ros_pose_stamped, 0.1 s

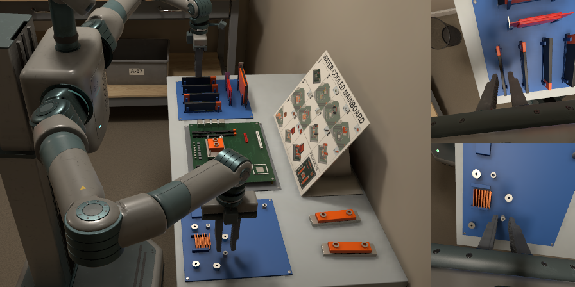R 501 -406 896, 0 0 -100, 99 11 0, 25. L 403 424 923, 0 0 -100, 11 -99 0, 23. Base. Camera 444 -1229 1863, 2 79 -61, 100 0 4
right_pose: {position: {x: 0.5005, y: -0.4055, z: 0.8963}, orientation: {x: -0.668, y: -0.744, z: 0.001, w: 0.001}}
right_gripper: {position: 0.0248}
left_pose: {position: {x: 0.4033, y: 0.4240, z: 0.9229}, orientation: {x: -0.999, y: -0.053, z: 0.001, w: 0.000}}
left_gripper: {position: 0.0229}
base: {forward: 0.0000, left: 0.0000, turn_left: 0.000}

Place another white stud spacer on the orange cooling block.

right_pose: {position: {x: 0.5002, y: -0.4048, z: 0.8933}, orientation: {x: -0.669, y: -0.744, z: 0.000, w: 0.001}}
left_pose: {position: {x: 0.4034, y: 0.4239, z: 0.9229}, orientation: {x: -0.999, y: -0.053, z: 0.001, w: 0.000}}
